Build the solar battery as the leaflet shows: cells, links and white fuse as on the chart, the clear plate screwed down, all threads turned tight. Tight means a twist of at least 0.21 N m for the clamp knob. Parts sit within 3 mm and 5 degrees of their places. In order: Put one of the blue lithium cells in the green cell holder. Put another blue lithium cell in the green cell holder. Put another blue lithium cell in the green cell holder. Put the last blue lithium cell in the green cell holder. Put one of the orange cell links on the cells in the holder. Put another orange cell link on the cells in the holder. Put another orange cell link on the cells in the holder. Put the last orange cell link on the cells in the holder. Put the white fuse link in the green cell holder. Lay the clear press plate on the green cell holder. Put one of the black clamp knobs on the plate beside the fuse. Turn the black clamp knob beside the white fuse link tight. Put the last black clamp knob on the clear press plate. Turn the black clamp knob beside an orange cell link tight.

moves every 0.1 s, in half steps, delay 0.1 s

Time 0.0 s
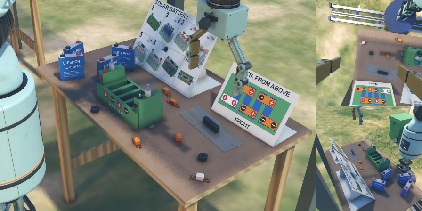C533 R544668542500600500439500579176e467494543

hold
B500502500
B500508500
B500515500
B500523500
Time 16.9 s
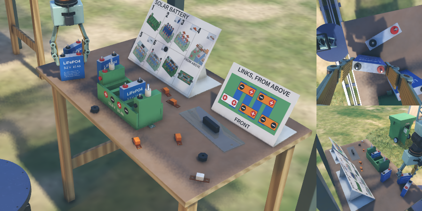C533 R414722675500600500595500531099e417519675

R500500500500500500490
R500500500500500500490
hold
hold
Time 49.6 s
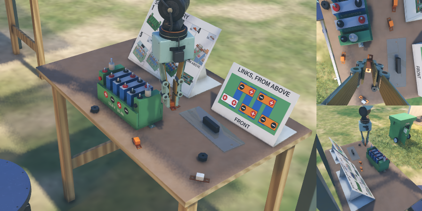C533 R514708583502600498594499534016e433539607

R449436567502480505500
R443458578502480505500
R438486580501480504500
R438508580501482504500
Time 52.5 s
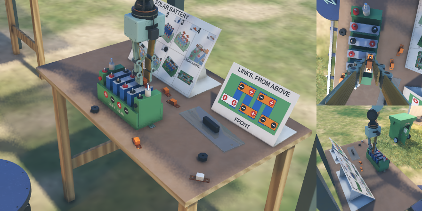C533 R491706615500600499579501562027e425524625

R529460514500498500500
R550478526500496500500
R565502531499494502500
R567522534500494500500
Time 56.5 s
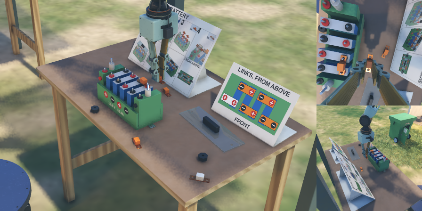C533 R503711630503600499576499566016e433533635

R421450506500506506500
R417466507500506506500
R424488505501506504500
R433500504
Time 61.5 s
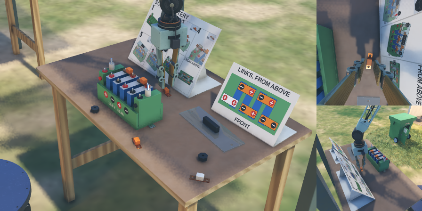C533 R514732650500600499589501546031e446551648

R500524500500502500500
R500528500
R500524500
R500516500501500498469
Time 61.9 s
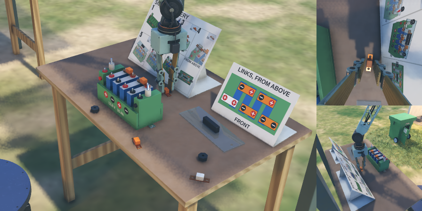C533 R514737650499600499589501545031e447555648

R500508500
hold
hold
R500502500
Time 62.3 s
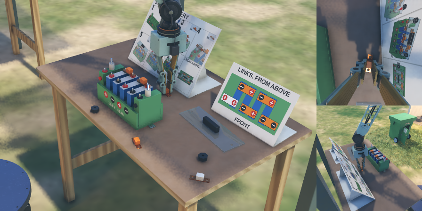C533 R514739650500600499589500545017e448556648

hold
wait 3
R498488499
R496474499
R492448493500498500500
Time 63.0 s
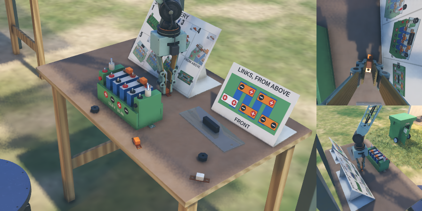C533 R514738650500600499589500545016e448555648

R486428487499494502500
R471416475501492503500
R459420465501494504500
R451422458501494504500
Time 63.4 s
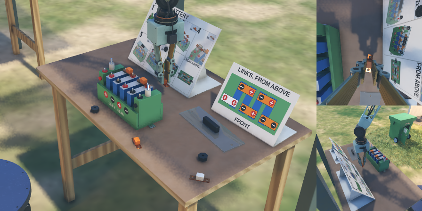C533 R510724647501600499587499549016e441543646

R448424454499492504500
R445428451499492504500
R443434451499494504500
R439446445499494504500
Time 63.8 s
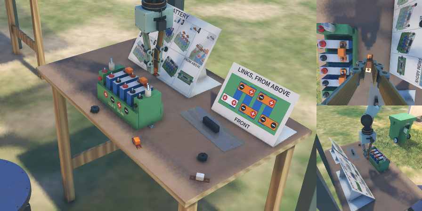C533 R498708637502600499585499553016e429527640

R432460440499494504500
R428482434499494504500
R428502434498492506500
R437514444498494506500
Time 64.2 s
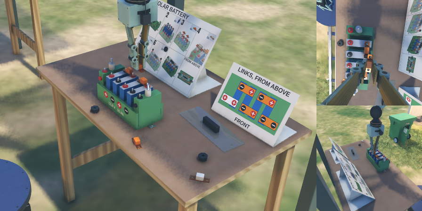C533 R484699625502600499582499557016e418516632

R448518454499496504500
R464514470499496504500
R479508482
R492504493
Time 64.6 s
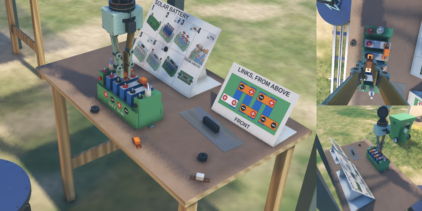C533 R472702615501600500580499561016e415514625

hold
hold
hold
R501506498
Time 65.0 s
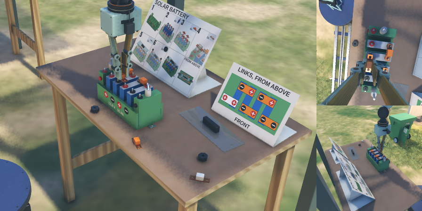C533 R471702614499600499579501561016e415514624

R501512498
R501518498
R500518500
R500518500499498497500
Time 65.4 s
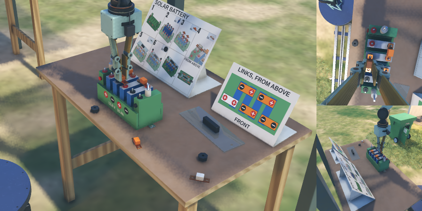C533 R471705614499600499579501561016e417516624

R500516500
R500510500
hold
hold
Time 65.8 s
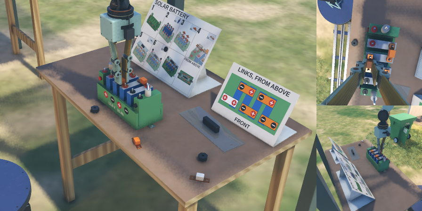C533 R471707614500600499579500562016e418518624

hold
R500506500500500500510
hold
hold
hold
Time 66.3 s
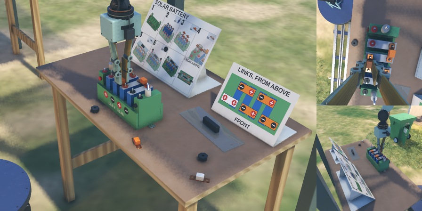C533 R471708614500600499579501562022e419518624

hold
hold
R500494500
R500482500
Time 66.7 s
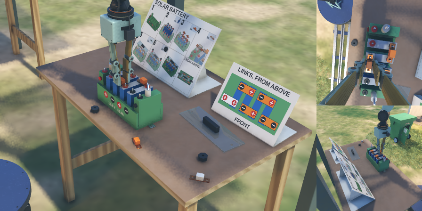C533 R471708614500600499579501562027e419518624

R501464496500502500517
R503446492500504500500
R507446479502508501500
R514462460501510503500
